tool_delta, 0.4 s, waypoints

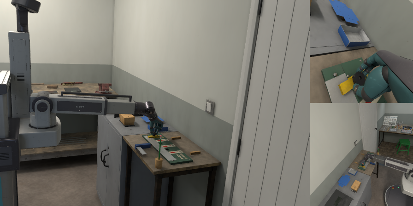R 45 692 1910, -1 100 0, 56 1 83, 25, tips 15 27 122, 24 68 123, 6 68 123, -8 29 69, -17 30 59. Base. Camera 739, 2 24 97, 100 -7 0

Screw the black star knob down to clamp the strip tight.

R501501499499500602485t502519493i498491498m499491496r500500496l500500499 B500500500
